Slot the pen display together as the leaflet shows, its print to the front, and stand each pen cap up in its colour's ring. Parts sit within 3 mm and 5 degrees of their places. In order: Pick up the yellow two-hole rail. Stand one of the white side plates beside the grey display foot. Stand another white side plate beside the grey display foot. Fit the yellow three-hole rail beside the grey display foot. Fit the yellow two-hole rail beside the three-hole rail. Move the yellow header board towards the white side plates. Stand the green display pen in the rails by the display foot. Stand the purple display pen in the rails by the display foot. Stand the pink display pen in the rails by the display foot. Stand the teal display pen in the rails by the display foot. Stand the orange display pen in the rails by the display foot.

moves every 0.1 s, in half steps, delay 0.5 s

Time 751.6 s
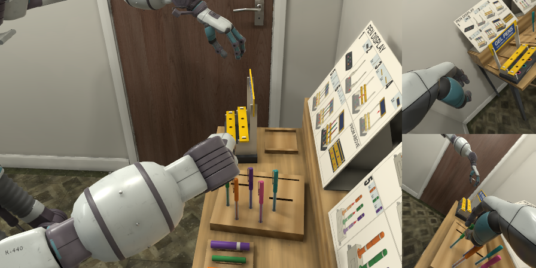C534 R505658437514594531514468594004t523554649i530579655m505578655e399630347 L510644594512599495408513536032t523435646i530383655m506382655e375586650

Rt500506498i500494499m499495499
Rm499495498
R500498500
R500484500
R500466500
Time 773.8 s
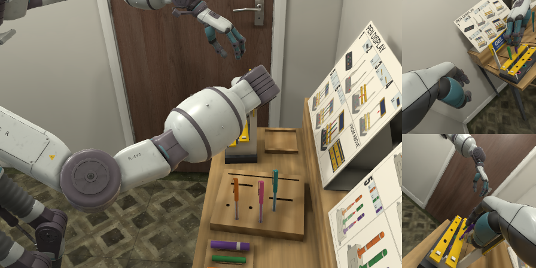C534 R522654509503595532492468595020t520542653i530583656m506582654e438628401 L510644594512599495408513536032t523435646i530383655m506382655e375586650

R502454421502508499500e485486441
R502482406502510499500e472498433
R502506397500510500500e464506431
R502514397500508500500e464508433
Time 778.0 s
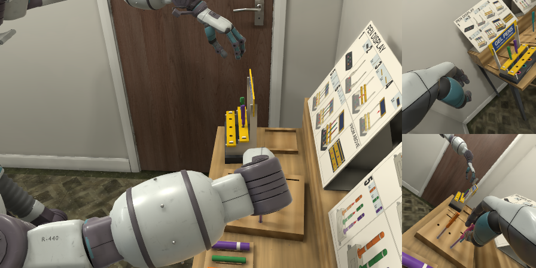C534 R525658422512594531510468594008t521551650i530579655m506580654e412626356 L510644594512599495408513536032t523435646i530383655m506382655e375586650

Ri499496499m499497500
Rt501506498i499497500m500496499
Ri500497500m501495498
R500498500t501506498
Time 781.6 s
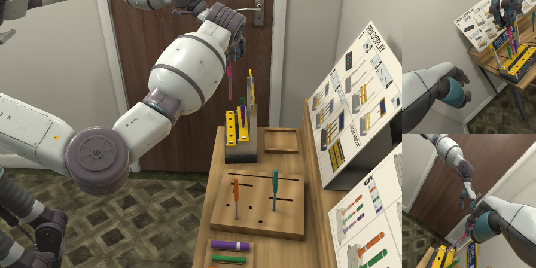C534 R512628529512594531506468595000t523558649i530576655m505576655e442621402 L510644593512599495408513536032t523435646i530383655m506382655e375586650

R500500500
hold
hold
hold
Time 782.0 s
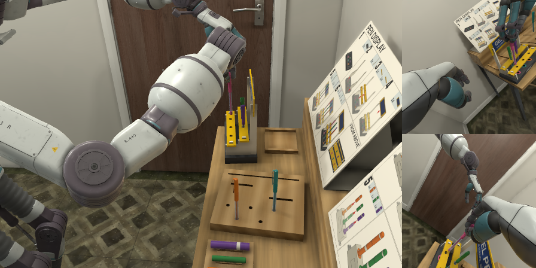C534 R512640529512594531506468595000t523558649i530576655m505576655e439626402 L510644594512599495408513536032t523435646i530383655m506382655e375586650

hold
R499502498
R496506497499500503500
R497508499
R500506500
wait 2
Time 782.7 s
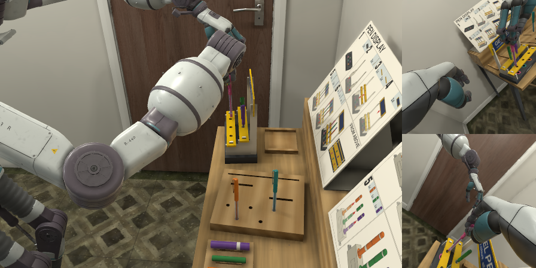C534 R512640529512594531506468595000t523558649i530576655m505576655e439626402 L510644594512599495408513536032t523435646i530383655m506382655e375586650

hold
hold
hold
hold
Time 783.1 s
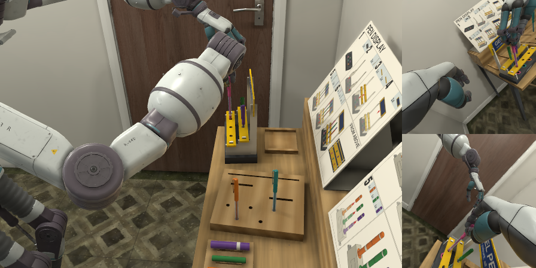C534 R511642528511595531506468595000t523558649i530576655m505576655e439627402 L510644594512599495408513536032t523435646i530383655m506382655e375586650

hold
R500504500
R501508502
R501510502
R500510500
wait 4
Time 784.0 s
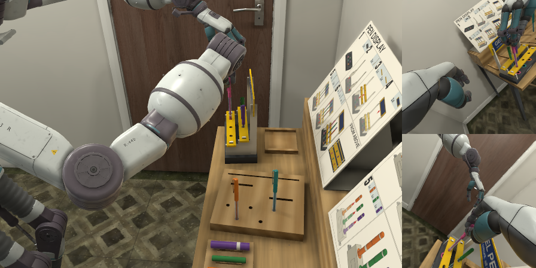C534 R511643528511595531506468595000t523558649i530576655m505576655e439627403 L510644593512599495408513536032t523435646i530383655m506382655e375586650

hold
R500522500
R502544499e490514498
R502548499
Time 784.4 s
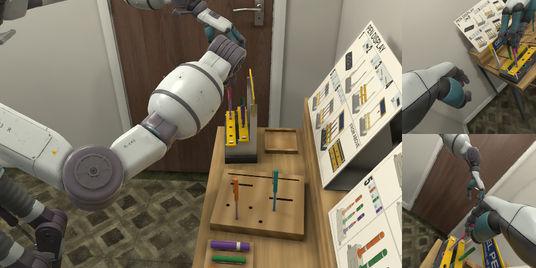C534 R511644528511595531506468595000t523558649i530576655m505576655e438628402 L510644593512599495408513536032t523435646i530383655m506382655e375586650

R504536498
R500532500
R498528501
R500516500
hold
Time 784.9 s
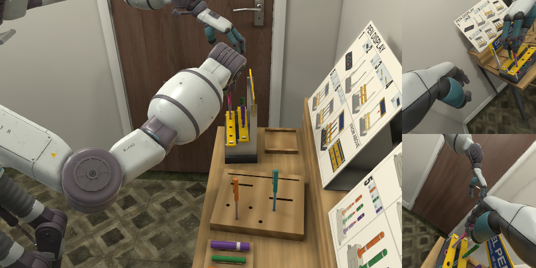C534 R512651528511595531506468595000t523558649i530576655m505576655e437630402 L510644594512599495408513536032t523435646i530383655m506382655e375586650

hold
hold
hold
Rt499494501i500503500m500503500
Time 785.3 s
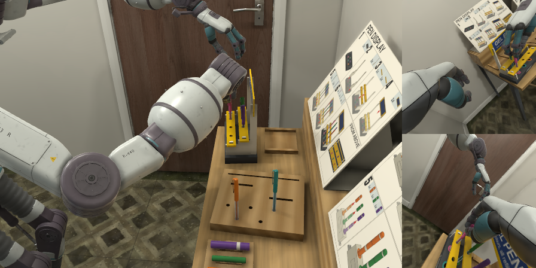C534 R512657528511595531506468595000t523558649i530576655m505576655e435633403 L510644594512599495408513536032t523435646i530383655m506382655e375586650

hold
Rt500493502
Rt499492502i500503500m500503500
Rt498492502
Rt498492502i500503500m500503500
Ri500503500m501502499
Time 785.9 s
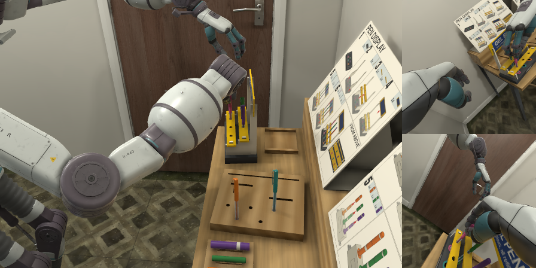C534 R512657528511595531506468595001t523556650i530577655m505577655e435633403 L510644594512599495408513536032t523435646i530383655m506382655e375586650

Rt499497501
hold
Ri500500499
hold
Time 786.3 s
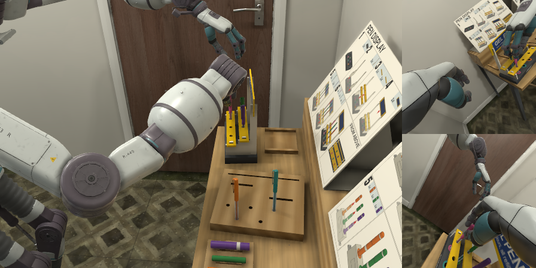C534 R512657528511595531506468595014t521546652i530580655m505581655e435633403 L510644594512599495408513536032t523435646i530383655m506382655e375586650

hold
R500478500
R500454500
R500436500
R497428499
R499414494e522458490
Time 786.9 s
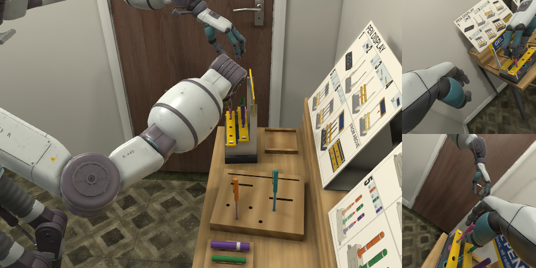C534 R512657528511595531506468595020t520542653i530583654m506582654e435633403 L510644594512599495408513536032t523435646i530383655m506382655e375586650

R503408483e522452485
R511422457e511460472
R515444430501502502500e497474457
R519476411501504502500i500499500e485490445
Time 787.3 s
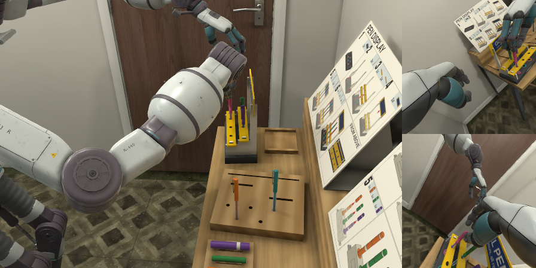C534 R512644528511594531506468595020t520542653i530583654m506582654e438628402 L510644594512599495408513536032t523435646i530383655m506382655e375586650

R522500403500504500500e477500442
R523516400500504500500e472506442
R524520402500504500500e471506445
R524520402500504500500
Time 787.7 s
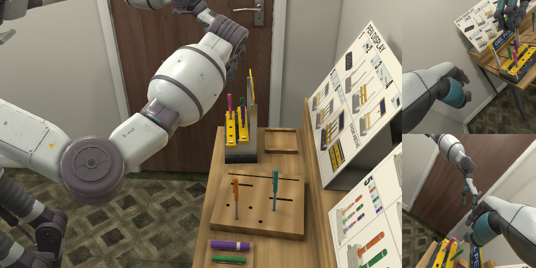C534 R514627519511595531507468595020t520542653i530583654m506582654e441619396 L510644594512599495408513536032t523435646i530383655m506382655e375586650

R521518401
R521520401500504500500
R522518403
R524520402499504503500e476494460
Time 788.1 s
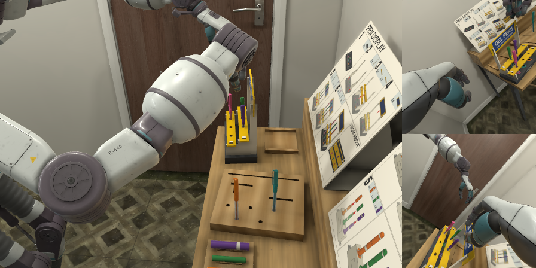C534 R519629498512594531510468594019t520542653i530582654m506582654e435620383 L510644593512599495408513536032t523435646i530383655m506382655e375586650

R524520402498504501500e476492460
R523518400500504500500e478494464
R521520401500504500500
R522518403498504501500
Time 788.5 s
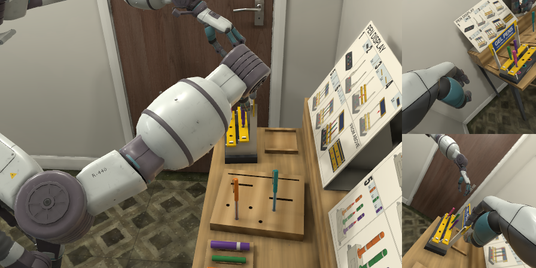C534 R524633476513594531512467594019t520542653i530582654m506582654e429622373 L510644593512599495408513536032t523435646i530383655m506382655e375586650

R523520405498504501500
R523526409500504500500
R517534421500504500500
R512536450e490500489
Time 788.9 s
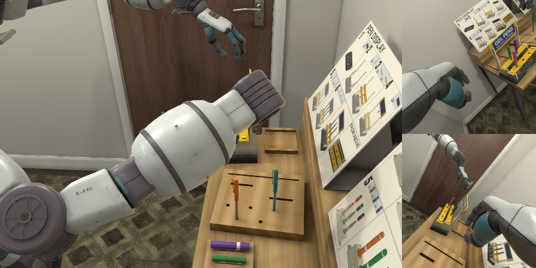C534 R529637454514594531515467593019t520542653i530582654m506582654e424621365 L510644594512599495408513536032t523435646i530383655m506382655e375586650

R505536478
R502522495
R500508500
hold
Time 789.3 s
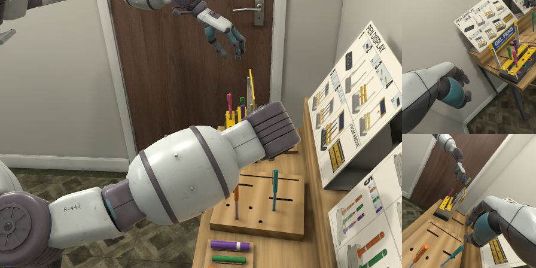C534 R534643434514594531518467593019t520542653i530582654m506582654e420621361 L510644593512599495408513536032t523435646i530383655m506382655e375586650

hold
hold
hold
hold
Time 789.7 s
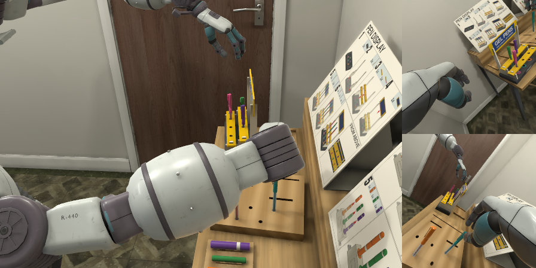C534 R534648431514594531518467593019t520542653i530582654m506582654e420622361 L510644594512599495408513536032t523435646i530383655m506382655e375586650

R502512499500494500500
R502522499500488500500
R500532500500490500500
R500536500
R500534500
R502526499
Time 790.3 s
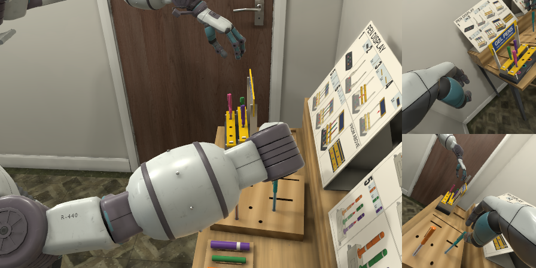C534 R534648431514594530518467593019t520542653i530582654m506582654e420622362 L510644593512599495408513536032t523435646i530383655m506382655e375586650

R500514500
hold
hold
Rt501508498i500497500m499497500
